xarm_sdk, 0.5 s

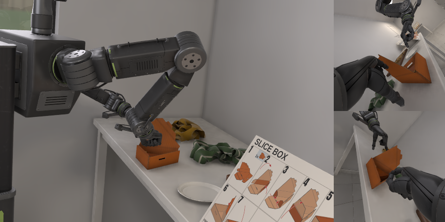R 411 -140 950, 23 11 -97, 86 43 26, 0, tips 28 66 80, 24 92 102, 5 34 53, -8 32 49, -19 32 46. L 541 55 957, 21 -59 -78, -4 79 -61, 57, tips 13 9 104, 13 -85 105, 5 -37 62, -8 -34 55, -18 -32 50. Base. Camera -607 -1319 1469, 66 72 -23, 75 -66 10
right.set_servo_cartesian([410.7, -140.1, 950.0, 165.1, 0.0, 116.6])
right.set_gripper_position(0)
right.move_thumb(27.8, 65.5, 79.7)
right.move_index(24.0, 92.1, 102.1)
right.move_middle(4.8, 33.9, 53.4)
right.move_ring(-8.4, 31.7, 49.2)
right.move_little(-18.7, 31.6, 45.9)
left.set_servo_cartesian([540.6, 54.8, 956.6, -141.7, 8.1, -170.8])
left.set_gripper_position(603)
left.move_thumb(12.6, 8.8, 103.8)
left.move_index(12.5, -85.5, 105.0)
left.move_middle(5.2, -36.6, 62.1)
left.move_ring(-8.4, -33.6, 55.3)
left.move_little(-18.0, -32.3, 50.1)
base.move(0.0, 0.0, 0.0)

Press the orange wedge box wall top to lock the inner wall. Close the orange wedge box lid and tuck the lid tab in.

right.set_servo_cartesian([410.8, -140.1, 950.0, 165.1, 0.0, 116.6])
right.move_thumb(27.3, 65.7, 79.9)
right.move_index(23.7, 92.4, 102.4)
right.move_middle(4.8, 34.0, 53.3)
right.move_little(-18.7, 31.8, 45.6)
left.set_servo_cartesian([578.7, 41.3, 950.9, -137.8, 8.8, -172.8])
left.set_gripper_position(642)
left.move_thumb(12.6, 11.0, 103.7)
left.move_index(12.5, -88.5, 104.0)
left.move_middle(5.2, -36.7, 61.7)
left.move_ring(-8.4, -33.4, 54.7)
left.move_little(-17.6, -32.4, 49.4)
base.move(-0.1, 0.1, 0.0)
